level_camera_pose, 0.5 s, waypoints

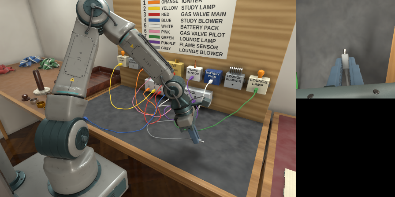R 170 458 544, 38 91 -14, -33 -1 -94, 12. Base. Camera 528, -1 46 89, 100 3 0
R543615386538591486467499406012 B500500500

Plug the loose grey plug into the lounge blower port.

R559590404539591510526499403000
